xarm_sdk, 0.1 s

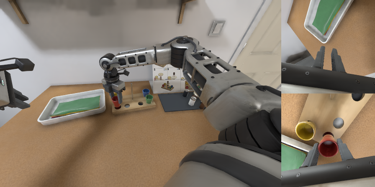R 509 -169 87, 0 0 -100, -92 -38 0, 46. L 522 135 221, 50 0 -87, -87 0 -50, 18. Base. Head -35 38. Camera 111 -50 433, 64 -46 -61, -58 -81 0
right.set_servo_cartesian([508.8, -168.9, 87.3, -179.8, 0.1, -67.6])
right.set_gripper_position(357)
left.set_servo_cartesian([521.5, 134.8, 220.9, -150.0, -0.1, -90.0])
left.set_gripper_position(140)
base.move(0.0, 0.0, 0.0)
head.move(-35.4, 37.7)

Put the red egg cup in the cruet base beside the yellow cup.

right.set_servo_cartesian([508.8, -168.9, 83.3, -179.8, 0.1, -67.6])
right.set_gripper_position(336)
left.set_servo_cartesian([521.5, 134.8, 221.1, -150.0, -0.1, -90.0])
base.move(0.1, 0.0, 0.0)
